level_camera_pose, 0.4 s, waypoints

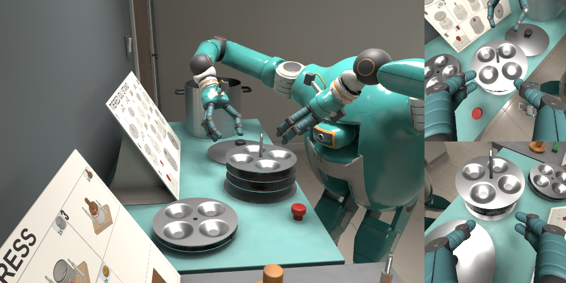R 39 359 990, 33 75 -58, -81 -9 -58, 69, tips 0 -43 145, 12 43 147, -12 43 147. L 190 299 817, -54 74 41, 69 11 72, 64, tips 0 41 146, 12 -40 147, -12 -40 147. Base. Camera 1356, -1 36 93, 100 2 0
R510590498533575442419491442069t500500500i500500500m500500500 L548575454446574541569511572064t500500500i500500500m500500500 B500500500

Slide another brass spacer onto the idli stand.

R504586499532576444412502453049t500511500i500489500m500489500 L548575454446574540569512571065t500501500m500499500
